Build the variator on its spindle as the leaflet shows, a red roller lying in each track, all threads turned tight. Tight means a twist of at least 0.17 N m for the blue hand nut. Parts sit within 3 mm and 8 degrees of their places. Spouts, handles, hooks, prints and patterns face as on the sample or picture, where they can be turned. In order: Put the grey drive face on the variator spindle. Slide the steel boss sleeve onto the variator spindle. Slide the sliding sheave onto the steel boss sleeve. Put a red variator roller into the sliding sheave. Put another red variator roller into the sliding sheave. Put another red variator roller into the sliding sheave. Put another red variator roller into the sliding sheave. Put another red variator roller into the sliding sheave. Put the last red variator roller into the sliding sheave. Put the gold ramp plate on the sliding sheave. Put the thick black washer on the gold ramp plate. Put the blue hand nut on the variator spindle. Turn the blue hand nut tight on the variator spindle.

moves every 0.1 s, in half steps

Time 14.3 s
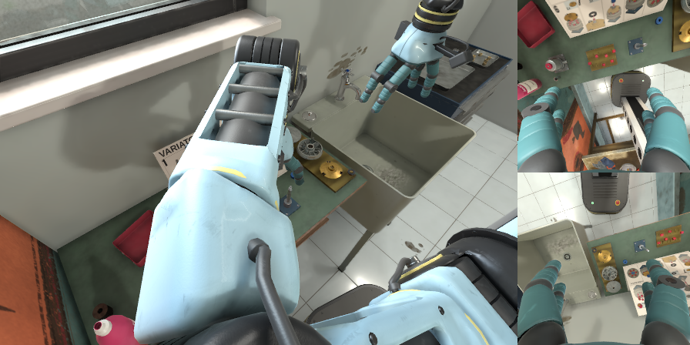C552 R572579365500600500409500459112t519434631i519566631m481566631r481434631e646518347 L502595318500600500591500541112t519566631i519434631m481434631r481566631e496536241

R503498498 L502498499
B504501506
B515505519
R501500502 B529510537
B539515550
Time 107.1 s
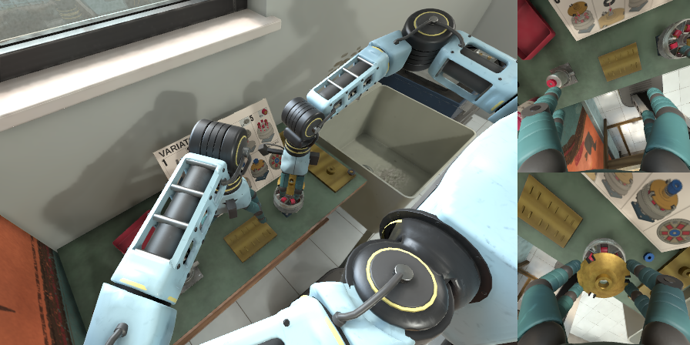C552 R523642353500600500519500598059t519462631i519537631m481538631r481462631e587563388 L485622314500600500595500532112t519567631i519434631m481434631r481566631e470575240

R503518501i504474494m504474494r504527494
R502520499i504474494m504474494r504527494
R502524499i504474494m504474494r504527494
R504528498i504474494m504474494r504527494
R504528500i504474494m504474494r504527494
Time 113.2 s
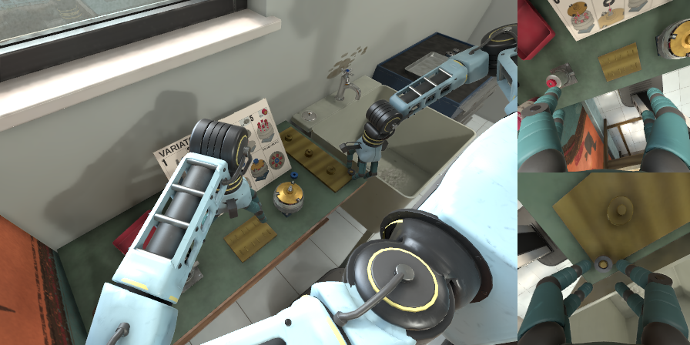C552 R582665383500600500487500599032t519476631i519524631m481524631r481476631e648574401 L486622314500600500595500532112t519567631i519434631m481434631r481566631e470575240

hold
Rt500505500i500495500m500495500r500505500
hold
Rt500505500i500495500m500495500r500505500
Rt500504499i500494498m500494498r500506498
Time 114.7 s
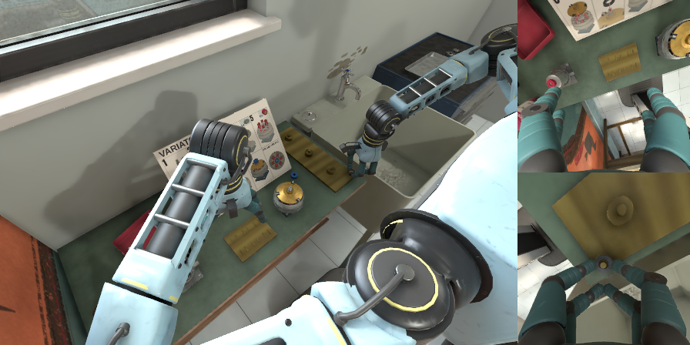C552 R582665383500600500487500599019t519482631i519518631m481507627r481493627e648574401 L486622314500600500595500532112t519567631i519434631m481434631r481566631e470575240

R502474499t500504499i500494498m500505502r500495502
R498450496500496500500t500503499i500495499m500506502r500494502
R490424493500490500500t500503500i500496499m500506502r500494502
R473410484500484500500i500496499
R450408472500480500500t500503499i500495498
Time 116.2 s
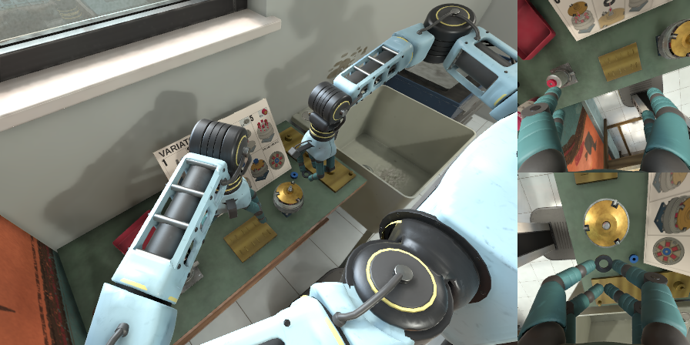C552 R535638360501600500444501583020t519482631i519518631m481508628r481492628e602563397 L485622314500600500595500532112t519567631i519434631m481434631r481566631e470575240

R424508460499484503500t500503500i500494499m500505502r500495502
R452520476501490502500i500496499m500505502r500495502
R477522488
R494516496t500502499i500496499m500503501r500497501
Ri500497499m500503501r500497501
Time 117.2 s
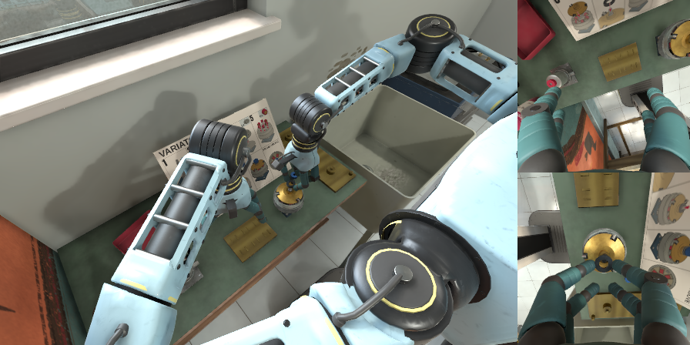C552 R527641356500600499439500579020t519482631i519518631m481513630r481487630e592567392 L485622314500600500595500532112t519567631i519434631m481434631r481566631e470575240

R503506501t500508498i500487496m500491497r500509497
R503512501t500507498i500489496m500496498r500504498
R503516501t500505499i500492498m500501501r500499501
R503518501t500503499i500494498m500505502r500495502
R503520501i500495499m500506502r500494502
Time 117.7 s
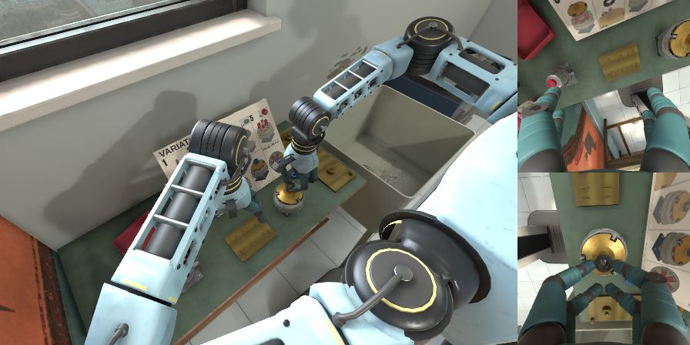C552 R527644356500600499439500579020t519482631i519518631m481510629r481490629e592568392 L485622314500600500595500532112t519567631i519434631m481434631r481566631e470575240

R503522501t500502499i500496499
R503520501i500497499m500504501r500496501
R502516499t500501500i500498500m500502501
R502510499t500501500i500499500m500499500r500501500
Rt500499500i500501500m500499500r500501500
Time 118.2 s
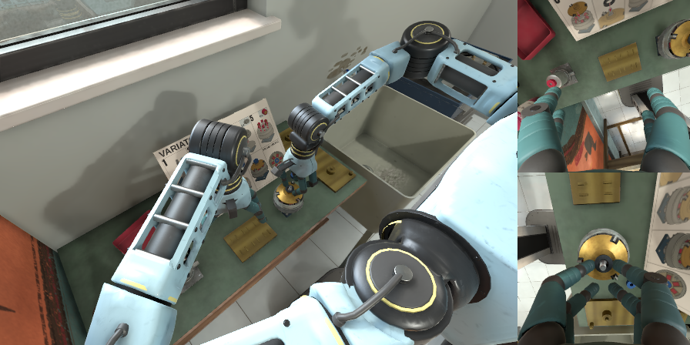C552 R527648356500600499439500579022t519481631i519519631m481514630r481486630e591570392 L485622314500600500595500532112t519567631i519434631m481434631r481566631e470575240

Rt500497500i500503500m500501500r500499500
Rt500495500i500505500m500504500r500496500
Rt500495500i500505500m500508501r500492501
Rt500497500i500503500m500508501r500492501
Rt500499500
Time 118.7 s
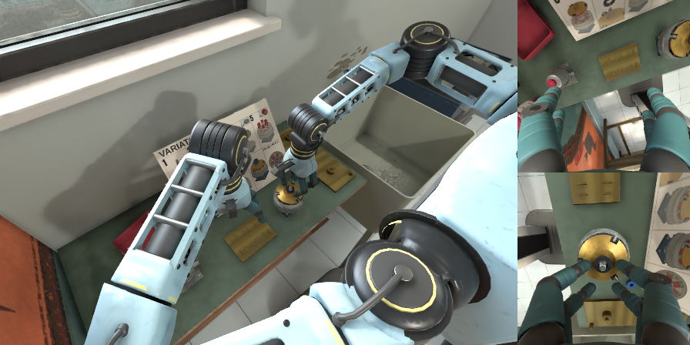C552 R527648356500600499439500579032t519476631i519524632m481519631r481481630e591570392 L485622314500600500595500532112t519567631i519434631m481434631r481566631e470575240

Rm500504501r500496501
hold
Rm500502500r500498500
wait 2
R504484498e499484498
R503468501501502502500t500499500i500501500m500501500r500499500e505480502
R508454512501516502500e514474507
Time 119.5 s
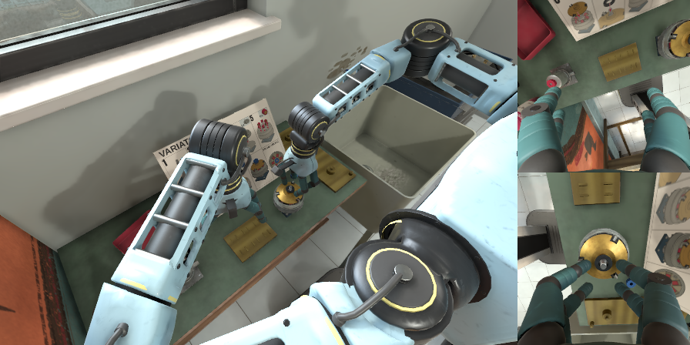C552 R527647356500600499439500579032t519476631i519524632m481524631r481476631e591568392 L485622314500600500595500532112t519567631i519434631m481434631r481566631e470575240

R512450527500534500500m500501500r500499500e523474512
R518460544500554500500
R522474558500570500500
R522498563500578500500
R523518560500580500500
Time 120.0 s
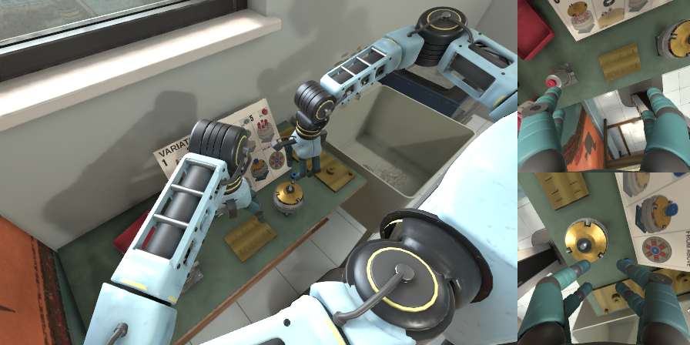C552 R530639365499600500473500596034t519475631i519525632m481525631r481475631e598564395 L485622314500600500595500532112t519567631i519434631m481434631r481566631e470575240

R520536553499582498500
R516546545500582500500
R516554539500582500500
R514558535500580500500
R513564529500576500500e501522502
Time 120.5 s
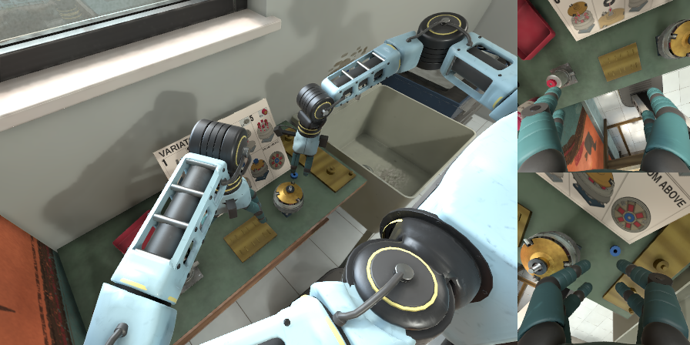C552 R533647374499600500526501597034t519475631i519525632m481525631r481475631e602568398 L485622314500600500595500532112t519567631i519434631m481434631r481566631e470575240

R511566524500570500500e496526500
R508560514502554499500
R505548506500536500500
R503530501
hold
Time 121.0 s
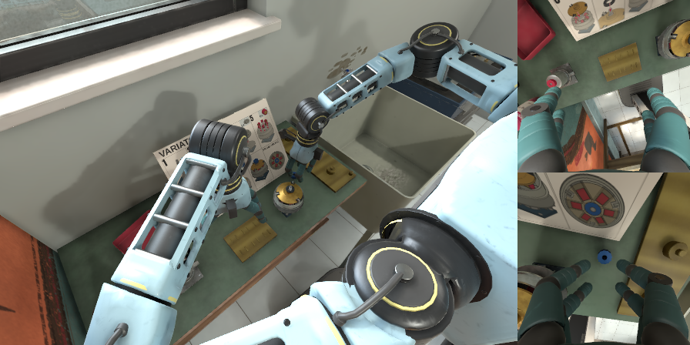C552 R534660378500600500563500577034t519475631i519525632m481525631r481475631e601573398 L485622314500600500595500532112t519567631i519434631m481434631r481566631e470575240

hold
hold
hold
R504512500502500499500
R505524502
R505532502
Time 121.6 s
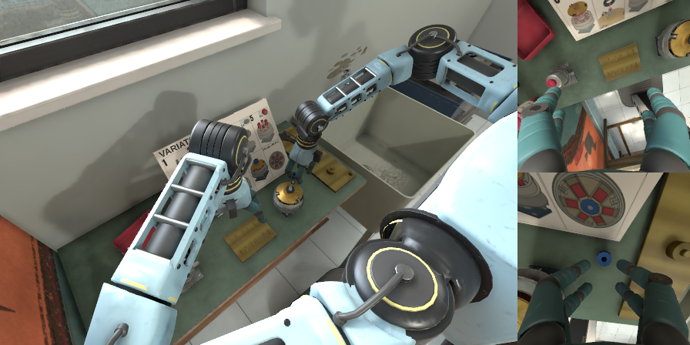C552 R534663378500600500564500577034t519475631i519525632m481525631r481475631e600574397 L485622314500600500595500532112t519567631i519434631m481434631r481566631e470575240

R503530501
R502524499
R502518499
hold
hold
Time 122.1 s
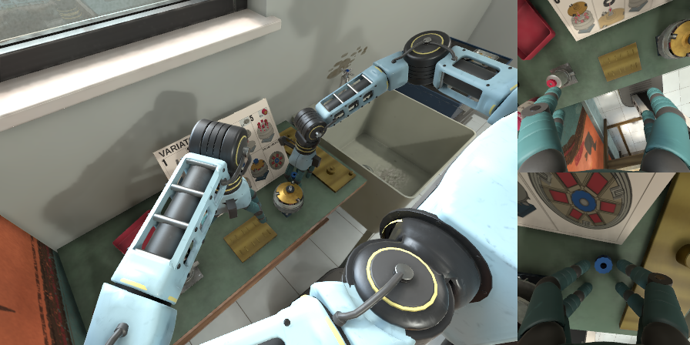C552 R534668378500600500564500577034t519475631i519525632m481525631r481475631e599577397 L485622314500600500595500532112t519567631i519434631m481434631r481566631e470575240

hold
Rt500505500i500494500m500495500r500505500
hold
Rt500505500i500494500m500495500
Rt500505500i500494500m500495500r500505500
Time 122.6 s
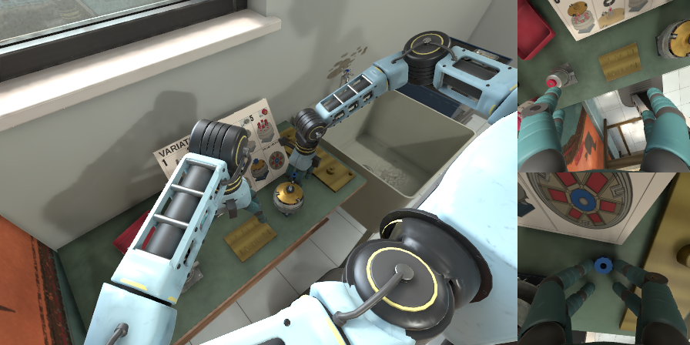C552 R534668378500600500564500577023t519480631i519520632m481520631r481480631e599577397 L485622314500600500595500532112t519567631i519434631m481434631r481566631e470575240

Rt500505500m500495500r500505500
Rt500506498i500490496m500491497r500508497
Rt500518491i500471485m500474487r500526487
Rt500527485i500458472m500463475r500537476
Rt500524488i500463477m500473483r500527483
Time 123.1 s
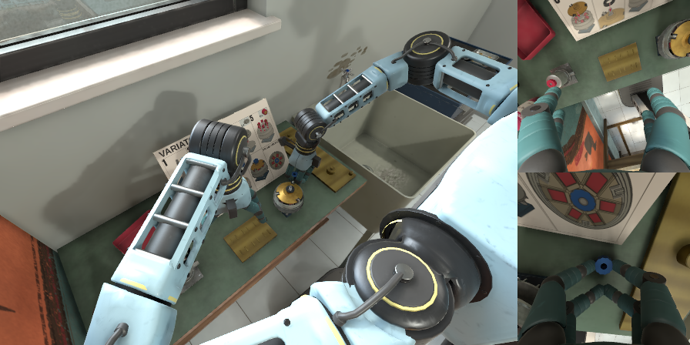C552 R534668378500600500564500577018t519483630i519517631m481505626r481495626e599577397 L485622314500600500595500532112t519567631i519434631m481434631r481566631e470575240

Rt500522489i500464478m500480487r500520487
Rt500521490i500465479m500481488r500519488
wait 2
R504484498501494502500
R504468498501486502500
R502448499500464500500
R501438497500444500500
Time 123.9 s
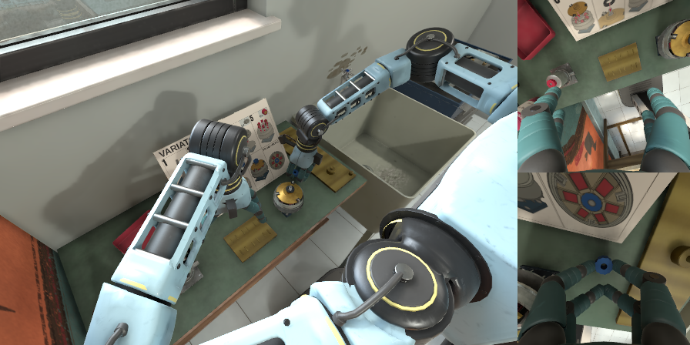C552 R534664378500600501558500582018t519483630i519517631m481505626r481495626e601575397 L485622314500600500595500532112t519567631i519434631m481434631r481566631e470575240

R499436494500426500500
R499436494500416500500
R498440490499412498500
R495442489499412498500
R493448485500412500500
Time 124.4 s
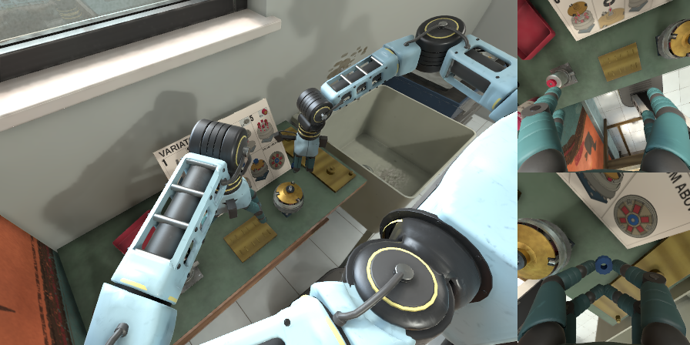C552 R534651377500600500503500600018t519483630i519517631m481505626r481495626e602569398 L485622314500600500595500532112t519567631i519434631m481434631r481566631e470575240

R493450484500412500500
R494452481500410500500e493478494
R490454478500410500500
R488456475500410500500
R487460471500410500500
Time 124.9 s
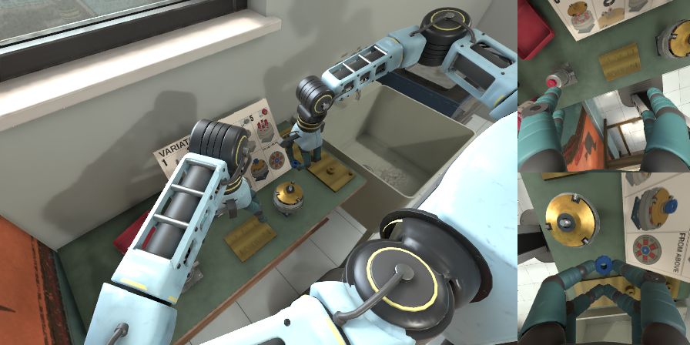C552 R531641373500600500442499582018t519483630i519517631m481505626r481495626e601565397 L485622314500600500595500532112t519567631i519434631m481434631r481566631e470575240

R485464467500412500500
R481468463500412500500
R478478457500412500500
R474490453500412500500
R475504450500414500500
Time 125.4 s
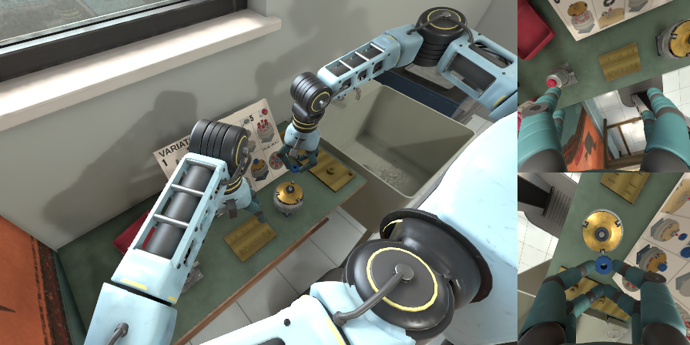C552 R527635365500600500405500531018t519483630i519517631m481505626r481495626e596564394 L485622314500600500595500532112t519567631i519434631m481434631r481566631e470575240

R475516450500420500500
R483526462500438500500
R488530475500458500500
R497522488500478500500
hold
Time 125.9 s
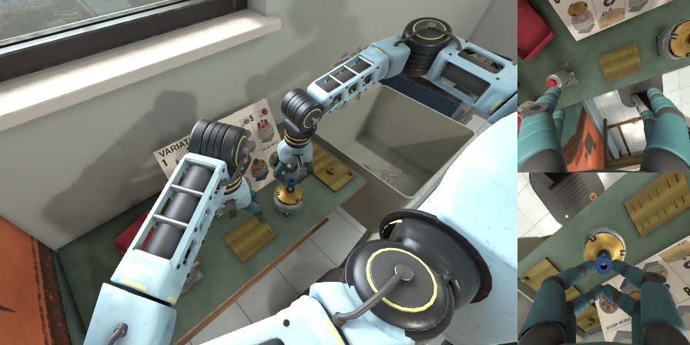C552 R522640358500600500401500489018t519483630i519517631m481505626r481495626e589568391 L485622314500600500595500532112t519567631i519434631m481434631r481566631e470575240

hold
hold
R502502499497500503500
R503508501494500507500
R503512501
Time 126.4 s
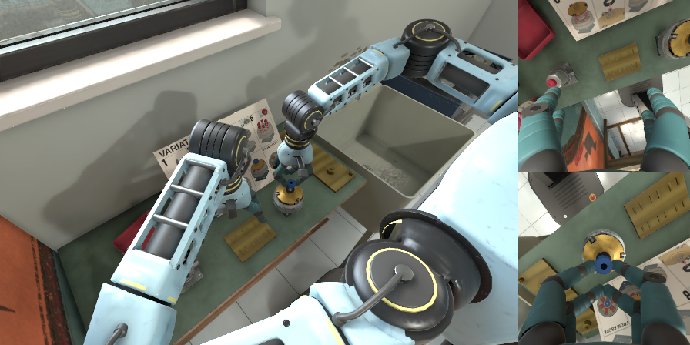C552 R522641358498600499401498488018t519483630i519517631m481505626r481495626e590569391 L485622314500600500595500532112t519567631i519434631m481434631r481566631e470575240

R503514501
R503514501
R502514499
hold
R502504499t500520491i500464478
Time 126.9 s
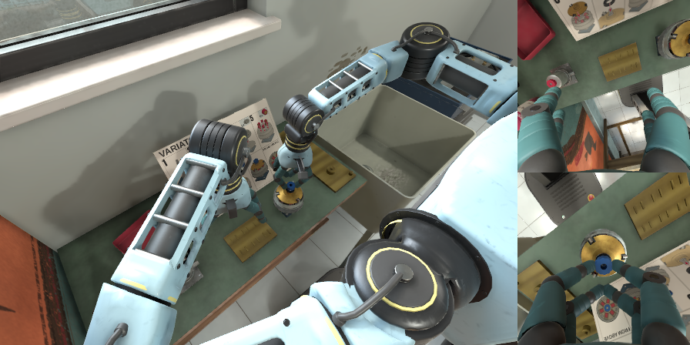C552 R522644358497600498401497488018t519483630i519517631m481505626r481495626e591570392 L485622314500600500595500532112t519567631i519434631m481434631r481566631e470575240

hold
hold
R508500498500532500500e503490501
R513500499500564500500t500522490i500464477m500480487
R518500496500602500500i500463477r500520487
R521500493500624500500
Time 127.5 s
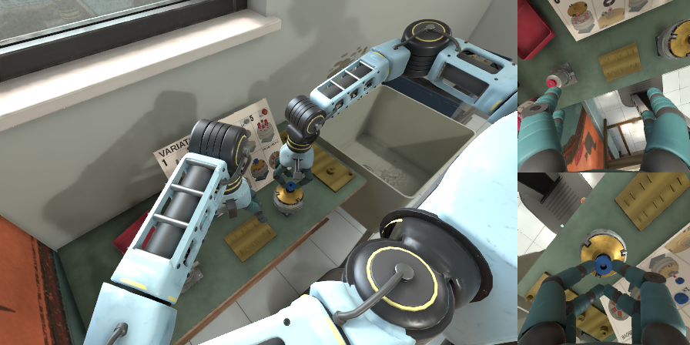C552 R524644358497600499401497517018t518483630i519517631m481505626r481495626e591569392 L485622314500600500595500532112t519567631i519434631m481434631r481566631e470575240

R521500488498638501500
R519500483498644501500
R515500480498646501500e496488495
R512500477500646500500e489484490
R506500475500646500500
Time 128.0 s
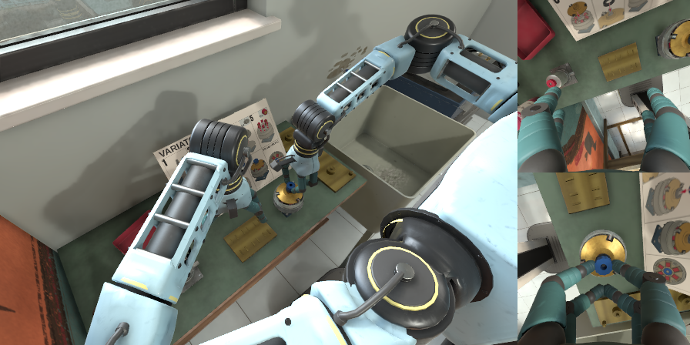C552 R527644355497600501463497593017t518483630i519517631m481505626r481495626e591566392 L486622314500600500595500532112t519567631i519434631m481434631r481566631e470575240

R502498475500646500500
R496500477500646500500
R492500477498644501500
R487500482498644501500
R484500483498644501500
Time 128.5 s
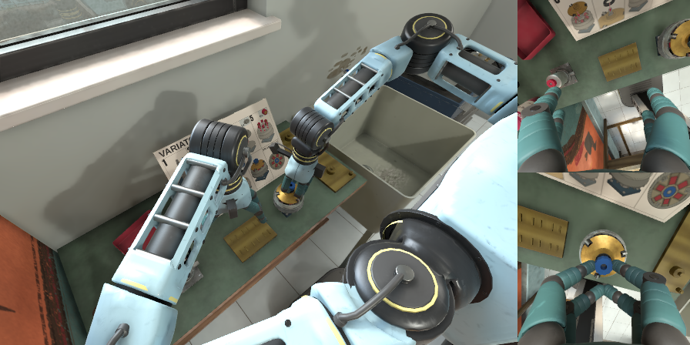C552 R527644351499600503553498585018t518483630i519517631m481505626r481495626e587565389 L485622314500600500595500532112t519567631i519434631m481434631r481566631e470575240

R481500487500646500500
R479500492500646500500
R477500497500646500500e481494482
R477500502500646500500
R479500507501646502500
